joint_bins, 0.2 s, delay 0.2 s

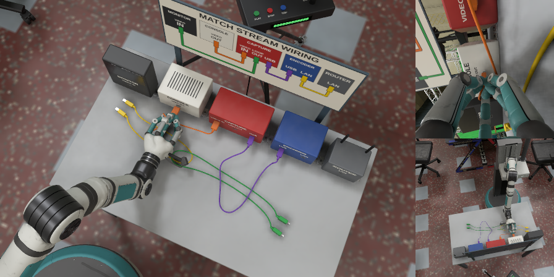R joints 15 57 102 161 63 69, 791 -119 51, 99 4 -13, -10 88 -46, 3, tips 0 -11 144, 8 -4 143, 4 7 144, -4 9 144, -9 -4 144. Torso joints 664. Base. Camera 398 -438 1403, 27 13 -95, 43 -90 0

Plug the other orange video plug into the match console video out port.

128 128 128 128 128 128 0 128 128 128 128 128 128 128 128 128 128 128 128 128 128 128 128 128 128 128
